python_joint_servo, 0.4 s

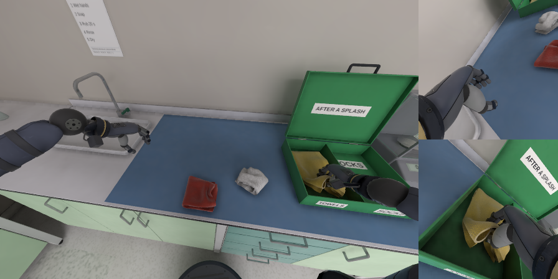R joints 80 107 -110 120 31 -28 63, 395 -513 948, 16 -4 -99, 96 -23 17, 12, tips 8 35 123, 21 61 125, 5 63 125, -13 59 123, -27 58 109. L joints 78 65 -76 105 95 -50 -13, 551 230 1075, 9 -11 -99, -65 75 -14, 45, tips 15 -17 124, 21 -77 125, 4 -77 126, -13 -78 122, -28 -80 109. Torso joints 760. Base. Head -6 43. Camera 133 -8 1477, 73 -7 -68, -10 -100 0
right.servo_j([1.398, 1.875, -1.919, 2.086, 0.533, -0.493, 1.106])
right.gripper.move(0.012)
right.move_thumb(0.008, 0.035, 0.123)
right.move_index(0.021, 0.061, 0.125)
right.move_middle(0.005, 0.063, 0.125)
right.move_ring(-0.013, 0.059, 0.123)
right.move_little(-0.027, 0.058, 0.109)
left.servo_j([1.363, 1.137, -1.330, 1.827, 1.665, -0.875, -0.230])
left.gripper.move(0.045)
left.move_thumb(0.015, -0.017, 0.124)
left.move_index(0.021, -0.077, 0.125)
left.move_middle(0.004, -0.077, 0.126)
left.move_ring(-0.013, -0.078, 0.122)
left.move_little(-0.028, -0.080, 0.109)
torso.move(0.760)
base.move(0.000, 0.000, 0.000)
head.move(-0.099, 0.750)

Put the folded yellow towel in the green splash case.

right.servo_j([1.390, 1.879, -1.909, 2.096, 0.548, -0.509, 1.099])
right.gripper.move(0.026)
right.move_thumb(0.016, 0.024, 0.125)
right.move_index(0.021, 0.070, 0.125)
right.move_middle(0.004, 0.069, 0.126)
right.move_ring(-0.012, 0.070, 0.122)
right.move_little(-0.027, 0.070, 0.109)
left.gripper.move(0.046)
left.move_ring(-0.013, -0.077, 0.122)
left.move_little(-0.028, -0.079, 0.109)
